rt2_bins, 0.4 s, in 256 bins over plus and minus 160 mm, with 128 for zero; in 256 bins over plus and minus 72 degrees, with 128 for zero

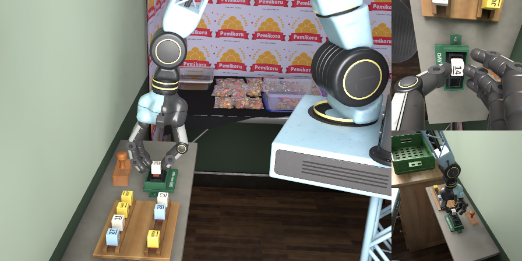R 454 193 73, 10 3 -99, 94 33 10, 16, tips 0 -20 176, 30 31 178, 0 20 179, -30 31 178. Camera -30 1165 599, 34 -86 -38, -93 -38 2

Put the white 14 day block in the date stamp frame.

0 129 127 121 129 128 127 253 128 128 128 128 128 128 128 128 128 128 128 128
